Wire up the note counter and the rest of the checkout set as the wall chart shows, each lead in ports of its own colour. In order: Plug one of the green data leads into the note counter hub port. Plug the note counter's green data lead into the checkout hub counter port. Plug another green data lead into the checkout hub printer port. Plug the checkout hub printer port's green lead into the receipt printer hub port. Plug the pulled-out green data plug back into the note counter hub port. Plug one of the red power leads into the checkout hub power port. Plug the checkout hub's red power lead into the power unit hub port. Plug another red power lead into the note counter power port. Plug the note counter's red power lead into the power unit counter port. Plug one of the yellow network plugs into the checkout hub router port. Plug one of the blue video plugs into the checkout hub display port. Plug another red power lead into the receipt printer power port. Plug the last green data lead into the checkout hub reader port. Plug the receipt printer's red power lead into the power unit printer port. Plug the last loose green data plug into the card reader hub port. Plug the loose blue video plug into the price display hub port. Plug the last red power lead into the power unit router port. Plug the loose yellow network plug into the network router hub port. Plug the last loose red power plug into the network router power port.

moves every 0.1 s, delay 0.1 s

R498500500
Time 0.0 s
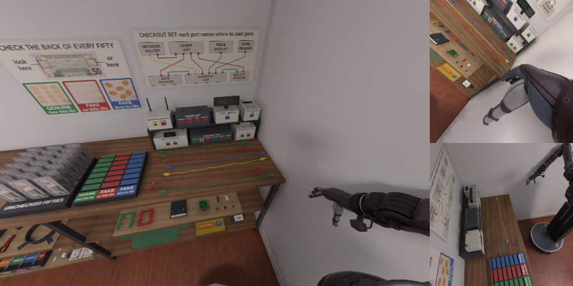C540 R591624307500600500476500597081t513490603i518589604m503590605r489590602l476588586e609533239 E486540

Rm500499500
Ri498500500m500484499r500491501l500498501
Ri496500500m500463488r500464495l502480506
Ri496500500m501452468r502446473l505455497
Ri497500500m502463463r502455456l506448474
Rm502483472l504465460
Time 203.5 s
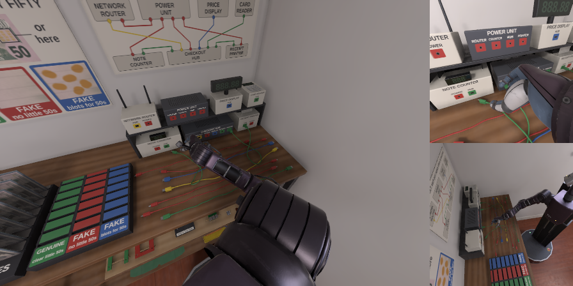C545 R465619363432569526522485597021t512516604i513563605m505537562r492534555l482533550e548615302 E448545

R518482491506481497500
R519481490506481497500
R521480490507481497500
R522480491507482497500
R523479490506482496500
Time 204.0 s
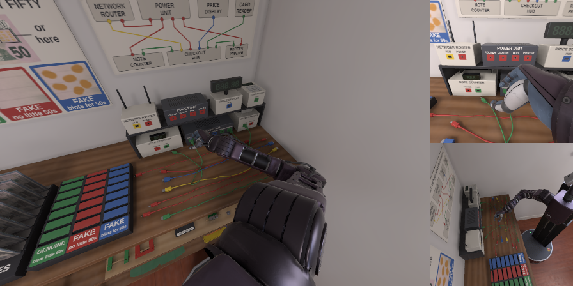C545 R476609358430571510487474596021t512516604i513563605m505537562r492534555l482533550e571595304 E448545

R520481491505486497500
R516485493504489498500
R509491496502494499500
hold
R499500500
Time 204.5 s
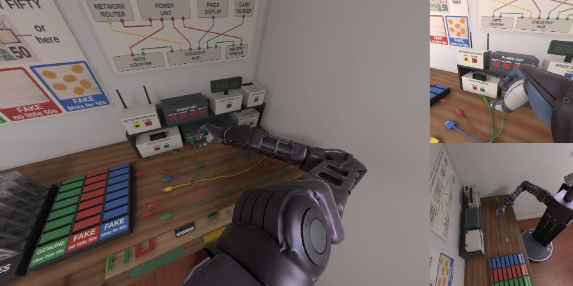C545 R483602355431572503471469591021t512516604i513563605m505537562r492534555l482533550e580582302 E448545

hold
hold
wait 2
R498501499
hold
R499501500
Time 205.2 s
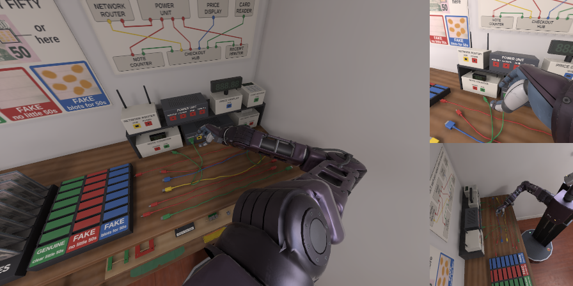C545 R483603355431573503471469591021t512516604i513563605m505537562r492534555l482533550e580582302 E448545

hold
hold
B501502499
B504509497
B510519493
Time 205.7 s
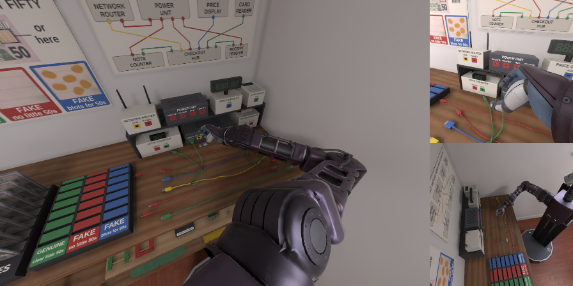C545 R482603355431572503471469591021t512516604i513563605m505537562r492534555l482533550e579582302 E448545

B515530488
B520539484
B524546482
R498500499 B527552480
B529556478
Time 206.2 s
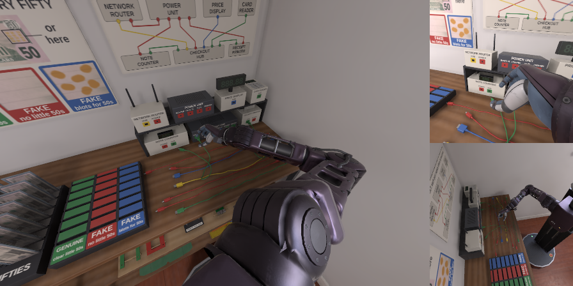C545 R482603355431572503471469591021t512516604i513563605m505537562r492534555l482533550e579582302 E448545

B531559477
B531558477
B529556478
B527552479
B524546481
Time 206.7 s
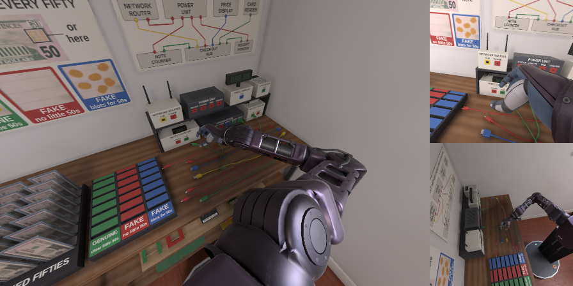C545 R483603355431573503471469591021t512516604i513563605m505537562r492534555l482533550e580582303 E448545

B520539485
B515530489
B510519493
hold
hold
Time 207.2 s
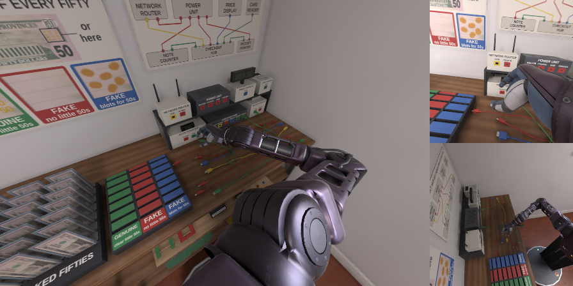C545 R483603356431573503471469591021t512516604i513563605m505537562r492534555l482533550e581582303 E448545

hold
hold
hold
hold
hold
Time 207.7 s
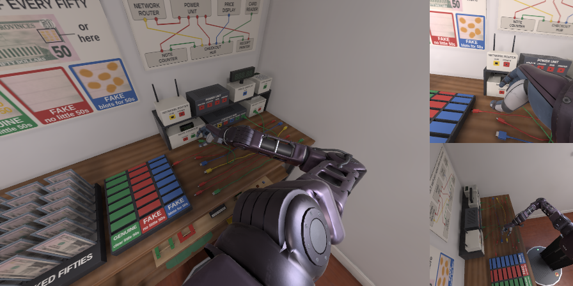C545 R483603355431573503471469591021t512516604i513563605m505537562r492534555l482533550e580582302 E448545

hold
R500505509499502500500t500503500i500496500
R500511520498505500500t500506500
R500517531496507500500t500503500
R500521537495509500500t500507499i500494499m500500499
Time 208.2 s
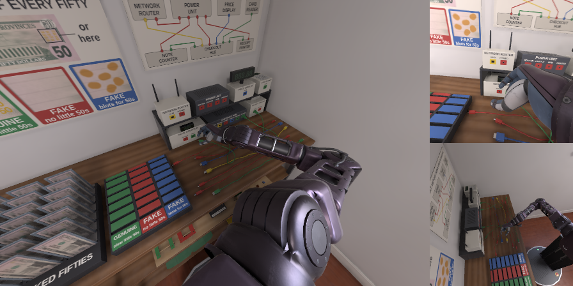C545 R483607363431572504477472593015t513520604i513560605m505537562r492534555l482533550e577583306 E448545

R501523542495510500500t500499500i500499500m501500500
R501525545495511500500m500500501
R501525546495511500500m500500501
R501526546494511500500
R501526546493510500500
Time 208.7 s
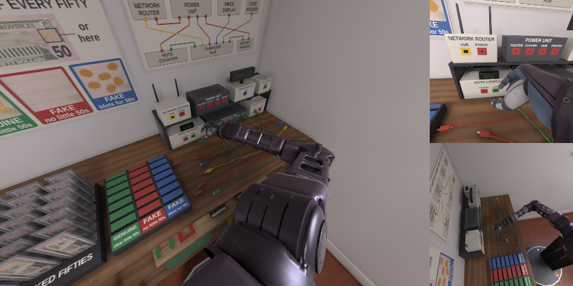C545 R484620386432573509494482598015t512520604i513559605m505536563r492534555l482533550e567585316 E448545

R502527545493510499500
R503531542492509498500
R502535536491508498500
R500535525492507498500
R499535513494506498500
